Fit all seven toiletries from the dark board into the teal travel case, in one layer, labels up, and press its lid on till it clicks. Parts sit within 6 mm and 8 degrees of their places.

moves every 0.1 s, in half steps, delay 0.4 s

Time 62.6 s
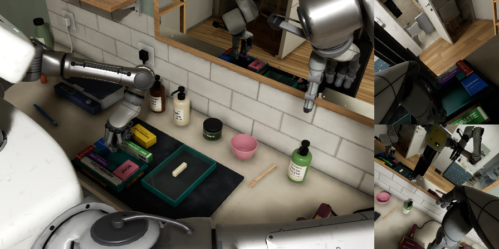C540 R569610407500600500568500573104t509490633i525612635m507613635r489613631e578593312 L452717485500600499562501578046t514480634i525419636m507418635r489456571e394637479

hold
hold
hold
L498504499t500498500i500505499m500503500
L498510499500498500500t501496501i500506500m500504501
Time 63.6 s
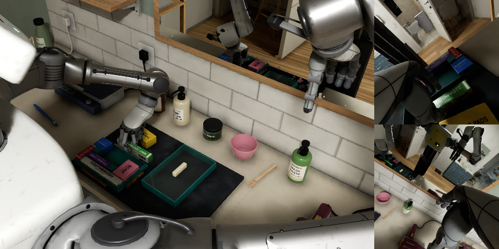C540 R568610407500600500568500573104t509490633i525612635m507613635r489613631e578593312 L458725491500600500562500579038t514477634i525424636m507422636r489456571e403643476

L504504506t500498500m500501500r500500501
L504502506r500500501
L503502503
L499502497
L494502493
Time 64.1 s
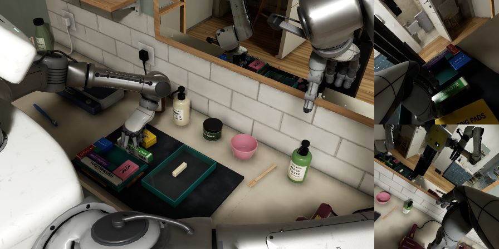C540 R568610407500600500568500573104t509490633i525612635m507613635r489613631e578593312 L458728492500600500562500579031t515473634i525426635m507426635r489456572e406644476

hold
hold
hold
hold
L499498497500502500500t501497500i500503500m500504500
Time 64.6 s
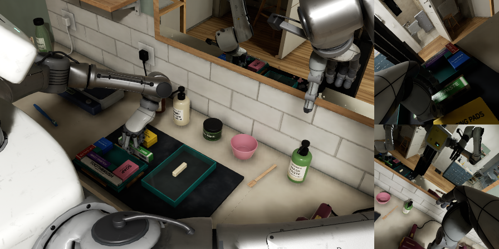C540 R568610407500600500568500573104t509490633i525612635m507613635r489613631e578593312 L458729492500600500562500579031t515472634i525426635m507426635r489456572e406645475

L497500497t501495500i500505500m500505500
Lm500505500
Lt501496500i500505500m500505500
Lt500501500i500505500m500505500
Lt500498499i500501499m500502499
Lt501491498i500502499m499503498r500500498
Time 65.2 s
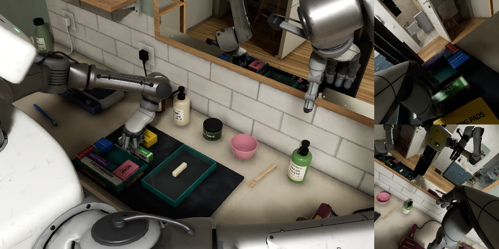C540 R568610407500600500568500573104t509490633i525612635m507613635r489613631e578593312 L458729492500600500562500578023t515469634i525430635m507430636r489456572e406645475

Lt502484496i499503499m499504498r500500497
Lt501484496i499506499m499505498r500500497
L498492499t501486496i499507498m500507497r500500497
L498472499t501487496i499508497m500508497r500500497
L497450497t501487496r500500497
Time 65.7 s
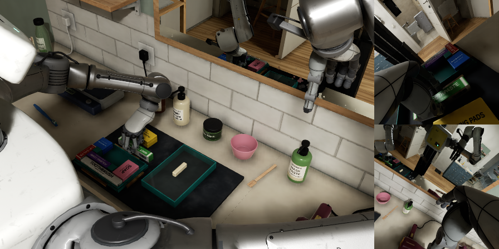C540 R568610407500600500568500573104t509490633i525612635m507613635r489613631e578593312 L458729492500600500562500578020t516468634i526431635m507431635r489456570e406645475

L494436493t501486496i499507498r500500497e486460516
L489438484t501486496r500499497e485448519
L478454462t501486496r500499497e469460515
L466478443t501486496r500499497e456482506
L469506451498498499500t501486496r500499497e470502500
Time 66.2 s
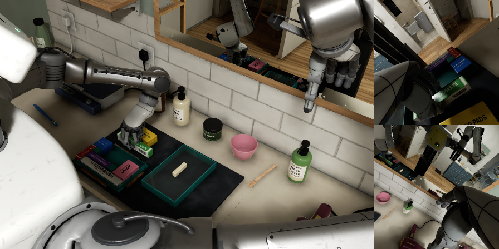C540 R568610407500600500568500573104t509490633i525612635m507613635r489613631e578593312 L458720491500600500563500578019t516467634i525432635m507432635r489456565e402640478

L481526470t501486496
L492522488t501486496r500499499
Lt501486496r500499499
L499500497t501486496
Lt501486496
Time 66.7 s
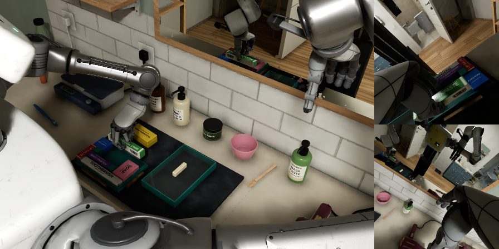C540 R568610407500600500568500573104t509490633i525612635m507613635r489613631e578593312 L452717481500600501562499578019t516467634i525432635m507432635r489455561e393635479

Lt501486496
Lt500486496
Lt500486496
L496498498t500486496
Lt500486496
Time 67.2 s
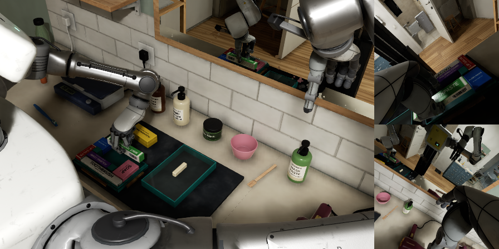C540 R568610407500600500568500573104t509490633i525612635m507613635r489613631e578593312 L452718481500600500562500579019t516467634i525432635m507432635r489454560e393636479

Lt500486496
Lt500486496
Lt500486496
L501498498t500486496
L500500500496498498500t500486496m500507498
L500504500496496498500t500486496
L500508500t500486496
L501510498t500486496m499507497
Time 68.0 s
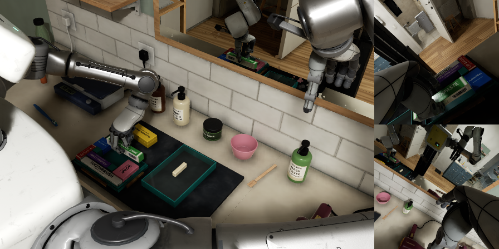C540 R568610407500600500568500573104t509490633i525612635m507613635r489613631e578593312 L452718481500600500562500579019t516467634i525432635m507432635r489454560e393636479

L499512497t500486496
L499512497t500486496
L497508497t500486496
L497504497t500486496
L497502497t500486496
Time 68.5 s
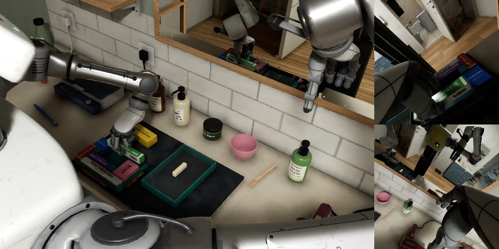C540 R568610407500600500568500573104t509490633i525612635m507613635r489613631e578593312 L452721481501600498560501580019t516467634i525432635m507432635r489454560e393637479

L496502498t500486496
Lt500486496
L496504498t500486496
L499512497t500486496
L499516497t500486496
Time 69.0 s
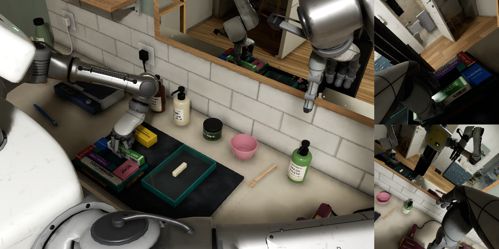C540 R568610407500600500568500573104t509490633i525612635m507613635r489613631e578593312 L452723481501600498561501580019t516467634i525432635m507432635r489454560e393638478

L500516500t500486496
L500512500t500486496
L500504500t499486496
L500498500501500498500t499486496
Lt499486496
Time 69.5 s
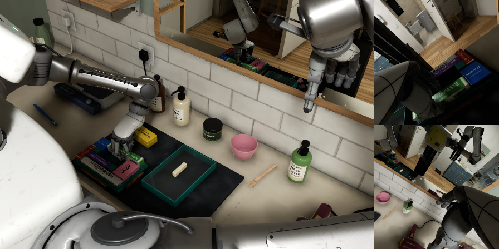C540 R568610407500600500568500573104t509490633i525612635m507613635r489613631e578593312 L451727481501600498560501580019t516467634i525432635m507432635r489454560e394640478

Lt499486496
Lt499486496
Lt499486496
Lt499486496
L501498498t499486496
Lt499486496
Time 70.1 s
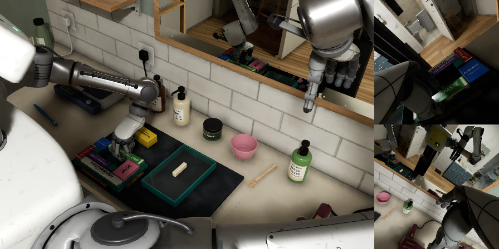C540 R568610407500600500568500573104t509490633i525612635m507613635r489613631e578593312 L452728481501600498561501580019t516467634i525432635m507432635r489454560e395641477

Lt499486496
Lt499486496
Lt499490497i499505499m500505498
Lt500496499i500502499m500502499
L499500497t500501500i500499500m500499500
hold
Lt500501500i500499500m500499500
Li500499500m500499500
Lt500503500i500497500m500497500
L498496499t499506500i500494500m500493500r500501503
L498492499t498509500i500490500m500490500r500501506
L499470497t498511500i500489500m500489500r500501507
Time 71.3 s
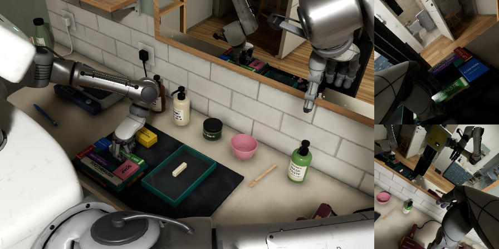C540 R568610407500600500568500573104t509490633i525612635m507613635r489613631e578593312 L452728481501600498561500580023t515469634i526430635m507430636r489454560e395641477

L501448503501500503500t498511500i500488500m500489500r500501506
L509444524503504503500t498511500i500489500m500489500r500501505
L520454548504506502500t498511500i500489500m500490500r500501504
L532472571502506501500t499507500i500493500
L538490582500506500500
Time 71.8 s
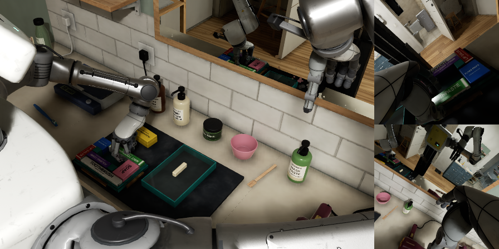C540 R568610407500600500568500573104t509490633i525612635m507613635r489613631e578593312 L452723481501600499561500580045t514480634i526419635m507418636r489455566e394638478

L538504582500508500500
L534514576502508501500
L522528549504506502500
L509538524
L499528506
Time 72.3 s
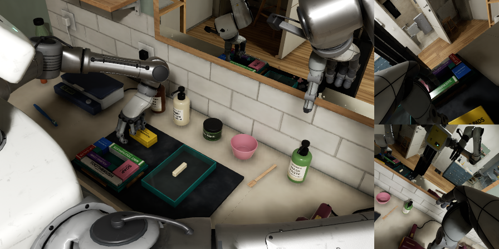C540 R568610407500600500568500573104t509490633i525612635m507613635r489613631e578593312 L460716498500600499565501576069t512492634i526407635m507407636r489456571e410636478

hold
hold
hold
hold
L499498497
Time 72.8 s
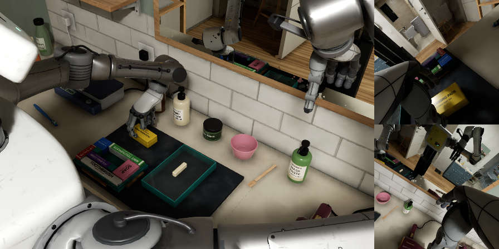C540 R569610407500600500568500573104t509490633i525612635m507613635r489613631e578593312 L464723508499600499567501574069t512492634i526407635m507407636r489456571e423640474

L499502497t501497500i500504500m500504500
L497510497t501496500i500505500m500505500
L495518496t501496500i500505500m500505500
L495520496t501496500i500505500m500505500
L496514498t501496500i500505500m500506500
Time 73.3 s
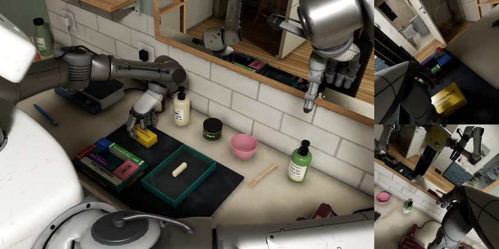C540 R569610407500600500568500573104t509490633i525612635m507613635r489613631e578593312 L464723509499600500567500574069t512492634i526407635m507407636r489456571e423640474

L499508497t501496500i500505500m500506500
Lt501496500i500505500m500506500
Lt501496500i500505500m500506500
Lt501496500i500505500m500506500
Lt500501500i500505500m500501500
